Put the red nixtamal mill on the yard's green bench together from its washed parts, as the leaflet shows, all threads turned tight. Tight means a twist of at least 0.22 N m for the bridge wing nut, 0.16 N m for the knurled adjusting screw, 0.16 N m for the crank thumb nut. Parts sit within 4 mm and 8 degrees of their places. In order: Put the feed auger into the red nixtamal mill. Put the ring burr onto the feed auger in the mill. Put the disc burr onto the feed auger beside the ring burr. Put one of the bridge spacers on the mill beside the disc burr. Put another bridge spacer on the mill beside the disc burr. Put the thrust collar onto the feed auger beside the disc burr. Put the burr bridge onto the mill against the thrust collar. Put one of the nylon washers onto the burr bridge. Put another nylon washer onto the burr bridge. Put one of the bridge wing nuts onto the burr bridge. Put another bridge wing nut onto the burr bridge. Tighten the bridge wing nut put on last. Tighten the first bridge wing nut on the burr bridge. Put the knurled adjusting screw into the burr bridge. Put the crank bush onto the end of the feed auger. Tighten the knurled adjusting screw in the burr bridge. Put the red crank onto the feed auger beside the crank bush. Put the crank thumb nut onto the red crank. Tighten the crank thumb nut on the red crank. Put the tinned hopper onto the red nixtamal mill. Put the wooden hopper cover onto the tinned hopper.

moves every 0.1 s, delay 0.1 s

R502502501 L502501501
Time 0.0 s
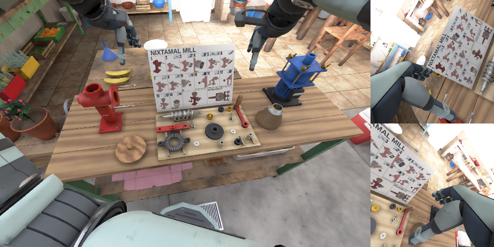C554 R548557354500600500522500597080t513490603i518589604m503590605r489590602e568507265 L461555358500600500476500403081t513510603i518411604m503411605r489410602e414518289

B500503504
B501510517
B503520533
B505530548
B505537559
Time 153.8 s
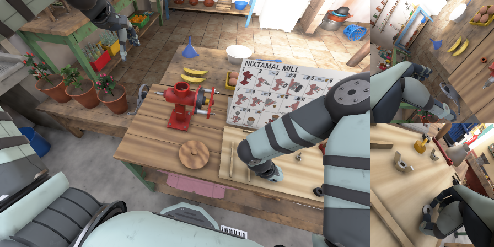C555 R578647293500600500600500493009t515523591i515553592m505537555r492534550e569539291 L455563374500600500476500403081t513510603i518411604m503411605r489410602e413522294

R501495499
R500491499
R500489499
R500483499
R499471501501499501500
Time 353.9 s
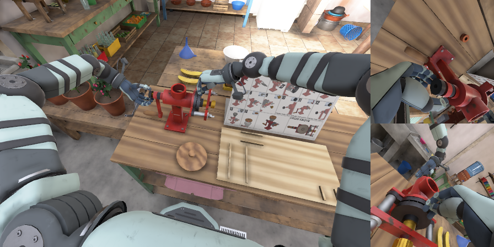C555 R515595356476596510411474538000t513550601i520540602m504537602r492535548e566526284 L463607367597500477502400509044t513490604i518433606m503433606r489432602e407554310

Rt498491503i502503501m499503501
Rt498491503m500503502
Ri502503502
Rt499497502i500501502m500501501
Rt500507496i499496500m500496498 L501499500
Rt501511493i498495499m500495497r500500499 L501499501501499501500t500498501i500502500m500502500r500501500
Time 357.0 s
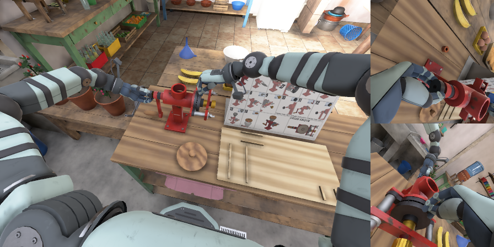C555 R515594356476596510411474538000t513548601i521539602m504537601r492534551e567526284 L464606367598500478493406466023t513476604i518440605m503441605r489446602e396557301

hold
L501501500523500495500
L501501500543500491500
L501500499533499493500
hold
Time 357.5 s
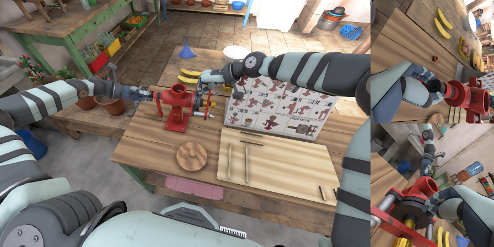C555 R515594356476596510411474538000t513548601i521539602m504537601r492534551e567526284 L464606367598500478485426434023t513477604i518440605m504441605r489446602e391562296

L501500500502500499500
L501500500
Rt496493502
L501500500504500500500
L502500500524500495500
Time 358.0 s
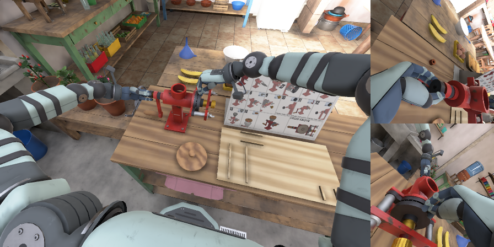C555 R515594356476596510411474538000t513548601i521539602m504537601r492534551e567526284 L464606367598500478484430430023t513477604i518441605m503441605r489446602e389563294

L501501500541500491500
L500500500531500493500
L501500500512499498500
L501500500
hold
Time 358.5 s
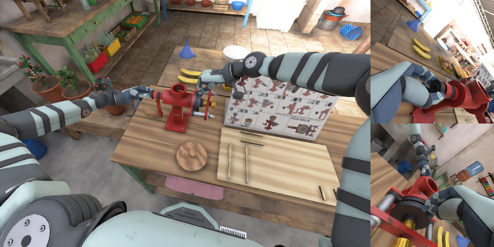C555 R515594356476596510411474538000t513548601i521539602m504537601r492534551e567526284 L464606367598500478480466408023t513477604i518441605m503442605r489446602e388569293

Lt503476491i500514496m500506498
L501500500500500500500t501491498i500505499m500502499
Lt500501500i499500500m500499500
Li499499500r500499500
Lm500499500r500498500
Lt500500499i500499500m500499500r500498500
Lt500502500i500497500m500497500r500496500
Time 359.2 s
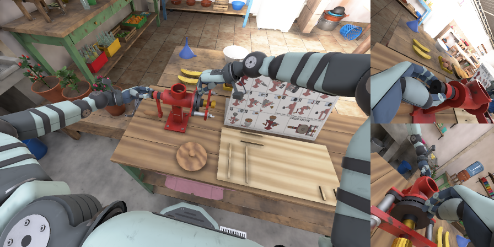C555 R515594356476596510411474538000t513548601i521539602m504537601r492534551e567526284 L464607367598500478480466408028t513480605i517439606m503440605r489445602e388569293

Rt497493502 Lt500507500i500494500m500494500r500492500
Lt500512500i500491500m500491500r500489500
Lt500509500r500490500
Lt500504500i500497500m500497500
Li500501500
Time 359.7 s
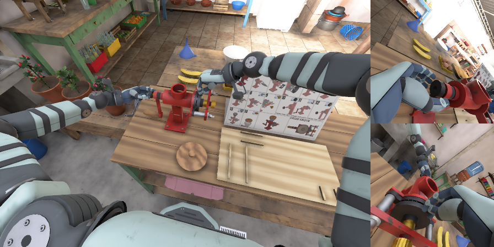C555 R515594356476596510411474538000t513548601i521539602m504537601r492534551e567526284 L464607367598500478480466408047t512490604i517430606m503431605r489433602e388569293

hold
hold
L501499499489500502500t500499500i500499500
L501499499477500505500t500494500i500502500m500502500r500501500
L501499499467500507500t500499500i500501500m500501500
L501499500459500509500t500495500i500503500m500502500
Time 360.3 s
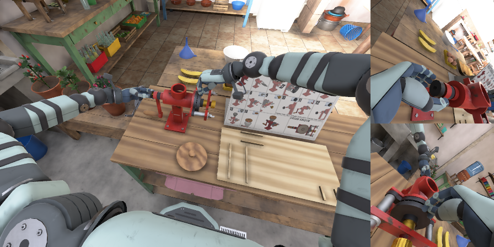C555 R515594356476596510411474538000t513548601i521539602m504537601r492534551e567526284 L464607367598500478482445418043t513488605i517432606m503432605r489432602e388567293

Rt496493503 L500499500455501510500t500502500i500501500m500501500
L500498500454501510500
L501498499458500510500i500499500
L501499499464500509500m500499500
L501498499473500506500
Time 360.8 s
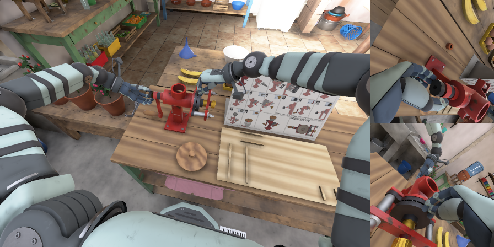C555 R515594356476596510411474538000t513548601i521539602m504537601r492534551e566526284 L463606367598500478497401484043t512489605i517433606m503433605r489432602e399556303

L501499499481500504500
L501500499490501502500
hold
L501500499500500500500
hold
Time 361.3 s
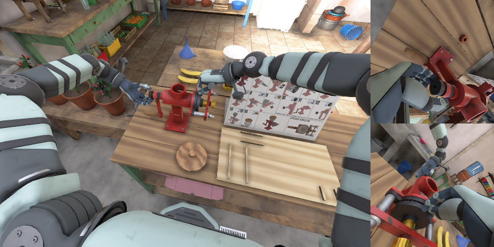C555 R515594356476596510411474538000t513548601i521539602m504537601r492534551e566526284 L463606367598500478502400509044t512489605i517432606m503432605r489432602e407554310

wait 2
L501500499t500498500i500502500m500502500r500502500
Lt500495500i500505500m500505500r500505500
L501500499i500505500m500505500r500505500
Lt500495500i500506500m500505500r500505500
Lt500496500i500506500m500505500r500506500
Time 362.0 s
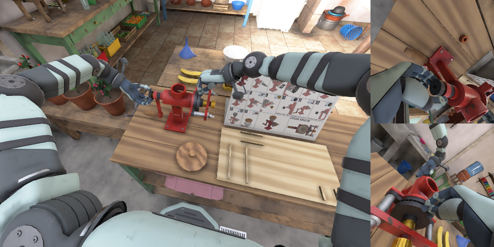C555 R515594356476596510411474538000t513548601i521539602m504537601r492534551e566526284 L463607367598500478502400508035t513485605i517437606m503437605r489437602e407554309

Lt500496500i500506500m500505500r500506500
Lt500496500i500501500m500505500r500506500
Lt500495500i500500499m500505500r500506500
Lt500498500m500500499r500506500
Lt501489497i500511498m500504498r500503500
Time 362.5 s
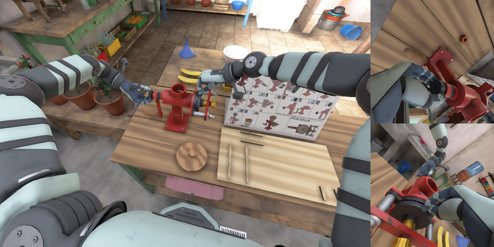C555 R515594356476596510411474538000t513548601i521539602m504537601r492534551e566526283 L463607367598500478502400508027t513480605i518439606m503442606r489446602e407554309

Lt502478492i500518496m500508497
Lt503470487i499522493m501511496
Lt502478492i499517495m501509497
Lt501481494i499516496m501508498
hold
Rt497493502
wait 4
L501498499
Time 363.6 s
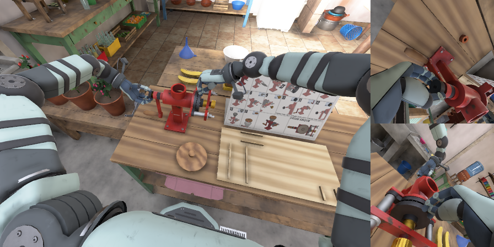C555 R515594356476596510411474538000t513548601i521539602m504537601r492534551e566526283 L463607367598500478502400508023t513478604i518441606m503442606r489448602e407554309

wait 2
L501499498524500495500
L502500498544500491500
L501499498532499493500i499515495
L502498499512500497500t501476492i499517495m500508497
Lt501474490i499519494m500509496
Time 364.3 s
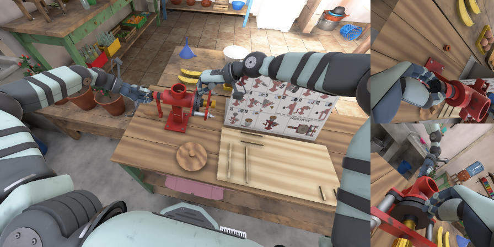C555 R515594356476596510411474538000t513547601i521539602m504537601r492534551e567526284 L464606367598500479493405468023t514478604i518441606m504442606r489448602e397557301

L502499499500500500500t500480493i499515495m500508497
Rt496493502 L501499498504500499500t502476491i498517494m501509497
L502500499523500495500t503473489i498519493m501510496
L502500499541500491500t502474490i499518494e478525479
L501499498531500493500t502478493i499515496m501508498
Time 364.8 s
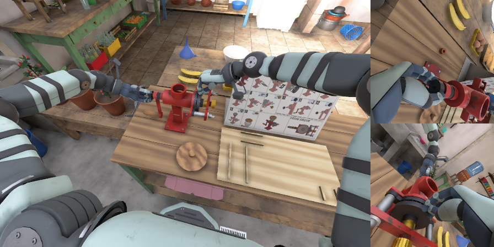C555 R515594356476596510411474538000t513547600i521539602m504537601r492534551e566526283 L464606367598500478490412453023t513478604i518442605m503443605r489448602e393559298

L501499499512500498500t502476491i499517495m501509497
Lt502473489i499519494m500510496
Lt502476491i499518495
Lt502473489i499519494
L501500499503500499500t503472488i499520493m501511496
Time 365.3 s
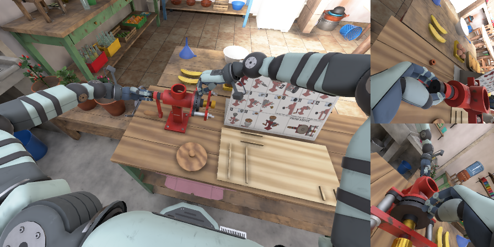C555 R515595356476596510411474538000t513547600i521539602m504537601r492534551e567526284 L464607367598500478485430431023t513478604i518442606m503443605r489448602e389564294

L502500499519500496500t502478492i500516495m501508497
L501500499533500493500t501480493i500515495
L501500499525500494500t502477492i499516495
Lt502474490i499517494m501509497
Lt502475491i499517495
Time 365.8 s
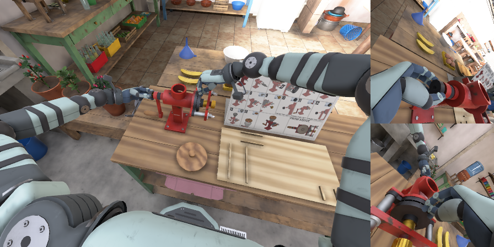C555 R515595356476596510411474538000t513547600i521539602m504537601r492534551e567526284 L464607367598500478480458411023t513478604i518442605m503443605r489448602e388569292

Lt501478493i499515496m501508498
Lt501484495i499510497m501506498
Lt500495499i500504499m500502499
Lt500500499i501500500m499500500
Lt501500500i500499500m500499500r500499500
Lt501500500m500499500r500498500
Lt501500500i500499500m500499500r500498500
Lt500502500i500497500m500497500r500496500
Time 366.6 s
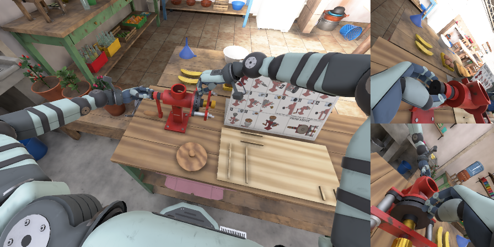C555 R515595356476596510411474538000t513547600i521539602m504537601r492534551e567526284 L464607367598499478480458411028t513481604i518440606m503441605r489447602e388569292

Lt499507500i500494500m500494500r500492500
Lt499509500i499491500m500491500r500489500
Li499494500r500489500
Lr500492500
hold
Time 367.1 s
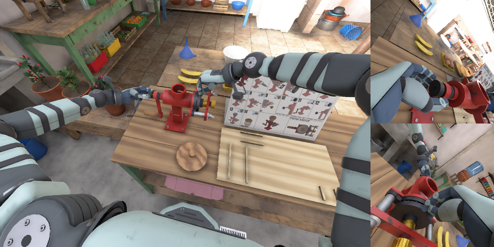C555 R515595356476596510411474538000t513547600i521539602m504537601r492534551e567526284 L464607367598499478480458411045t512490604i518432606m503432605r489433603e388569292

hold
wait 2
L501499499490500502500t500499501i500501500m500501500r500501500
L501499499479500505500
L501499499468500507500t500499500
L500499499461500509500
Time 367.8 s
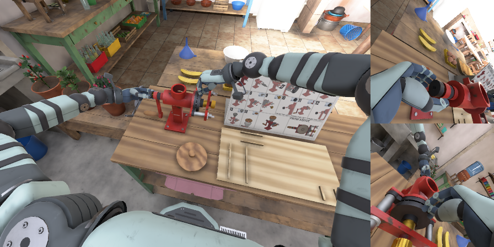C555 R515595356476596510411474538000t513547600i521539602m504537601r492534551e567526284 L464607367598499478481445419045t512490605i518432606m503432605r489432603e388567293

L500499500457500510500
L501498500458500510500
L501498499461500509500
L501498499466500507500
L501499500475501505500
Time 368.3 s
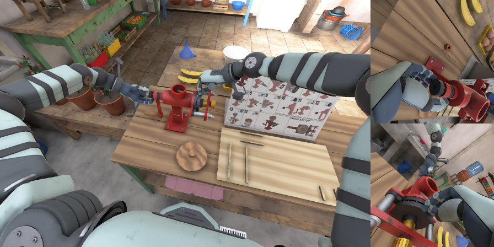C555 R515595356476596510411474538000t513547600i521539602m504537601r492534551e566526284 L464606367598500479497401486044t512489604i518432606m503432605r489432603e402555306

L501500500483501504500
L501499499491500502500
L501499499497500501500
hold
hold
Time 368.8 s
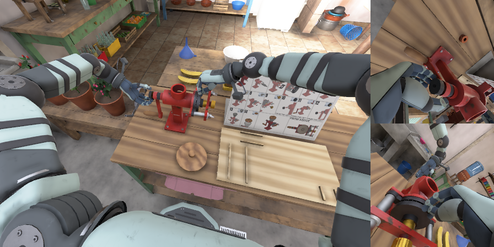C555 R515595356476596510411474538000t513547600i521539602m504537601r492534551e566526284 L464606367598500478502400509044t512489604i518432606m503432605r489432603e407554310

L501500499
hold
hold
L501501499
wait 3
L499499499
